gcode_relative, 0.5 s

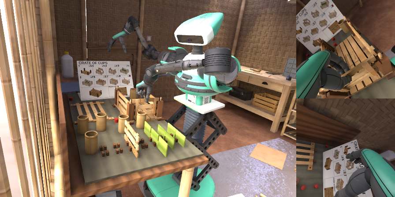R 387 -420 380, 0 1 -100, 82 -57 -1, 96, tips 15 -12 123, 21 106 124, 4 106 125, -13 107 122, -28 104 102. L 346 -46 146, -3 -1 -100, 9 100 -1, 1, tips 16 -40 124, 22 -56 123, 4 -56 126, -10 -40 66, -21 -39 59. Base. Camera 870 859 512, -48 -81 -32, -87 49 8

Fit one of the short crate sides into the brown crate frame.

T2 G91 G1 X0.8 Y-0.2 Z-19.8 A0.0 B0.0 C0.0 S0.0
